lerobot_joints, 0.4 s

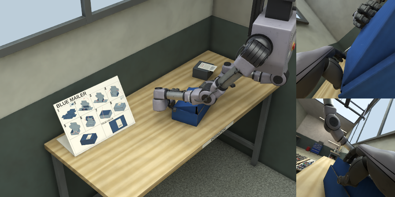R joints -19 -3 108 84 -73 -78, 313 -2 123, 12 76 -64, 34 57 74, 49, tips 15 17 124, 23 80 125, 5 83 126, -14 79 122, -35 79 109. L joints 29 -2 49 71 -87 -102, 492 19 58, -2 -58 -81, 3 81 -58, 90, tips 15 6 124, 25 -99 125, 5 -99 125, -15 -99 121, -38 -94 107. Torso joints 595. Base. Camera -257 1810 1451, 38 -72 -58, -89 -46 -1
{"right_j1.pos": -18.6, "right_j2.pos": -2.7, "right_j3.pos": 108.3, "right_j4.pos": 83.7, "right_j5.pos": -73.1, "right_j6.pos": -78.4, "right_grip.pos": 51, "right_thumb_x.pos": 15.4, "right_thumb_y.pos": 16.8, "right_thumb_z.pos": 124.3, "right_index_x.pos": 23.5, "right_index_y.pos": 79.9, "right_index_z.pos": 125.3, "right_middle_x.pos": 5.0, "right_middle_y.pos": 82.6, "right_middle_z.pos": 125.7, "right_ring_x.pos": -13.6, "right_ring_y.pos": 78.9, "right_ring_z.pos": 122.0, "right_little_x.pos": -34.8, "right_little_y.pos": 79.2, "right_little_z.pos": 109.3, "left_j1.pos": 28.6, "left_j2.pos": -2.5, "left_j3.pos": 48.9, "left_j4.pos": 70.7, "left_j5.pos": -86.7, "left_j6.pos": -102.3, "left_grip.pos": 94, "left_thumb_x.pos": 14.8, "left_thumb_y.pos": 5.8, "left_thumb_z.pos": 124.4, "left_index_x.pos": 25.3, "left_index_y.pos": -99.0, "left_index_z.pos": 125.5, "left_middle_x.pos": 5.0, "left_middle_y.pos": -99.2, "left_middle_z.pos": 125.3, "left_ring_x.pos": -15.4, "left_ring_y.pos": -98.9, "left_ring_z.pos": 121.4, "left_little_x.pos": -38.1, "left_little_y.pos": -94.4, "left_little_z.pos": 107.0, "t1.pos": 594.8, "forward.pos": 0.0, "left.pos": 0.0, "turn_left.pos": 0.0}

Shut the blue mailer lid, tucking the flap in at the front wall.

{"right_j1.pos": -18.8, "right_j2.pos": -2.5, "right_j3.pos": 103.2, "right_j4.pos": 82.9, "right_j5.pos": -69.5, "right_j6.pos": -85.0, "right_grip.pos": 54, "right_thumb_x.pos": 14.5, "right_thumb_y.pos": 12.8, "right_thumb_z.pos": 124.6, "right_index_x.pos": 23.5, "right_index_y.pos": 79.8, "right_index_z.pos": 125.3, "right_middle_x.pos": 5.0, "right_middle_y.pos": 79.1, "right_middle_z.pos": 125.1, "right_ring_x.pos": -13.7, "right_ring_y.pos": 80.9, "right_ring_z.pos": 122.0, "right_little_x.pos": -35.0, "right_little_y.pos": 81.2, "right_little_z.pos": 109.4, "left_j1.pos": 28.7, "left_j2.pos": -2.5, "left_j3.pos": 48.9, "left_j4.pos": 70.6, "left_j5.pos": -86.7, "left_j6.pos": -102.2, "left_grip.pos": 94, "left_thumb_x.pos": 14.9, "left_thumb_y.pos": 6.5, "left_thumb_z.pos": 124.4, "left_index_x.pos": 25.3, "left_index_y.pos": -99.1, "left_index_z.pos": 125.5, "left_middle_x.pos": 5.0, "left_middle_y.pos": -99.3, "left_middle_z.pos": 125.3, "left_ring_x.pos": -15.6, "left_ring_y.pos": -98.4, "left_ring_z.pos": 121.4, "left_little_x.pos": -38.1, "left_little_y.pos": -97.0, "left_little_z.pos": 105.7, "t1.pos": 594.8, "forward.pos": -0.1, "left.pos": 0.0, "turn_left.pos": 0.0}
